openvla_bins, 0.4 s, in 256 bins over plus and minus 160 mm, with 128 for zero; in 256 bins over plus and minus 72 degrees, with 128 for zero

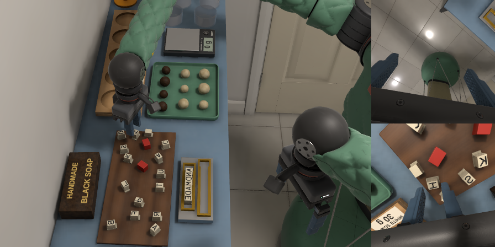R -144 9 1299, 0 66 75, -42 68 -60, 28. L 214 153 912, -1 66 75, -36 -71 61, 110. Camera 1038, 1 -66 -76

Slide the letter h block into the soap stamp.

128 135 135 128 128 128 65 128 128 128 128 128 128 255
